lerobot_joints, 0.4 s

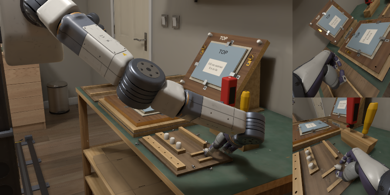R joints 38 48 -45 40 120 -77 -57, 511 -398 26, -36 50 -79, 81 59 0, 15, tips 15 26 125, 15 68 126, 6 44 74, -10 40 66, -21 39 59. L joints 9 80 -20 125 67 -51 15, 451 321 203, 0 0 -100, -90 43 0, 5, tips 18 -33 106, 18 -61 108, 6 -43 74, -10 -40 66, -21 -39 60. Torso joints 820. Base. Camera -76 -1113 493, 42 85 -30, 90 -44 0
{"right_j1.pos": 38.2, "right_j2.pos": 47.5, "right_j3.pos": -44.8, "right_j4.pos": 39.9, "right_j5.pos": 119.7, "right_j6.pos": -77.2, "right_j7.pos": -56.6, "right_grip.pos": 15, "right_thumb_x.pos": 15.5, "right_thumb_y.pos": 26.0, "right_thumb_z.pos": 124.6, "right_index_x.pos": 15.3, "right_index_y.pos": 67.6, "right_index_z.pos": 125.6, "right_middle_x.pos": 5.9, "right_middle_y.pos": 43.7, "right_middle_z.pos": 73.9, "right_ring_x.pos": -10.2, "right_ring_y.pos": 39.8, "right_ring_z.pos": 66.2, "right_little_x.pos": -21.2, "right_little_y.pos": 39.0, "right_little_z.pos": 59.3, "left_j1.pos": 9.4, "left_j2.pos": 80.4, "left_j3.pos": -20.1, "left_j4.pos": 124.6, "left_j5.pos": 67.3, "left_j6.pos": -50.8, "left_j7.pos": 15.1, "left_grip.pos": 5, "left_thumb_x.pos": 17.8, "left_thumb_y.pos": -32.6, "left_thumb_z.pos": 106.2, "left_index_x.pos": 17.9, "left_index_y.pos": -61.4, "left_index_z.pos": 107.6, "left_middle_x.pos": 6.5, "left_middle_y.pos": -43.4, "left_middle_z.pos": 74.5, "left_ring_x.pos": -9.9, "left_ring_y.pos": -40.2, "left_ring_z.pos": 66.0, "left_little_x.pos": -21.5, "left_little_y.pos": -39.5, "left_little_z.pos": 59.6, "t1.pos": 820.1, "forward.pos": 0.0, "left.pos": 0.0, "turn_left.pos": 0.0}

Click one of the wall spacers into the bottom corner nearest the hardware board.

{"right_j1.pos": 38.2, "right_j2.pos": 47.5, "right_j3.pos": -44.8, "right_j4.pos": 39.9, "right_j5.pos": 119.7, "right_j6.pos": -77.2, "right_j7.pos": -56.6, "right_grip.pos": 2, "right_thumb_x.pos": 14.6, "right_thumb_y.pos": 34.6, "right_thumb_z.pos": 124.7, "right_index_x.pos": 15.5, "right_index_y.pos": 57.8, "right_index_z.pos": 125.7, "right_middle_x.pos": 5.8, "right_middle_y.pos": 43.9, "right_middle_z.pos": 74.2, "right_ring_x.pos": -10.2, "right_ring_y.pos": 39.8, "right_ring_z.pos": 66.1, "right_little_x.pos": -21.2, "right_little_y.pos": 39.6, "right_little_z.pos": 58.6, "left_j1.pos": 9.5, "left_j2.pos": 80.3, "left_j3.pos": -20.2, "left_j4.pos": 124.6, "left_j5.pos": 67.3, "left_j6.pos": -50.9, "left_j7.pos": 15.1, "left_grip.pos": 5, "left_thumb_x.pos": 17.7, "left_thumb_y.pos": -32.5, "left_thumb_z.pos": 106.2, "left_index_x.pos": 17.8, "left_index_y.pos": -60.9, "left_index_z.pos": 107.4, "left_middle_x.pos": 6.4, "left_middle_y.pos": -44.1, "left_middle_z.pos": 74.3, "left_ring_x.pos": -9.9, "left_ring_y.pos": -40.0, "left_ring_z.pos": 66.3, "left_little_x.pos": -21.3, "left_little_y.pos": -39.5, "left_little_z.pos": 59.7, "t1.pos": 820.1, "forward.pos": 0.0, "left.pos": 0.1, "turn_left.pos": 0.0}
